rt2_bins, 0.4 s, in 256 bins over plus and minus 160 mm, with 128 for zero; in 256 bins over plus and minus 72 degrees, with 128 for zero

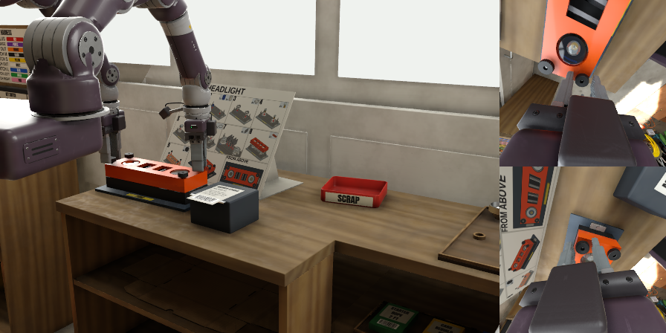R 522 -182 95, 0 0 -100, -95 -31 0, 35. L 499 81 96, 0 0 -100, -100 -3 0, 35. Base. Camera -673 -852 470, 88 39 -27, 40 -92 -1

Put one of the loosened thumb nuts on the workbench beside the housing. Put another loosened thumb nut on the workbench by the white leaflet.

0 128 128 128 129 128 38 161 128 128 128 128 128 37 159 128 128 128
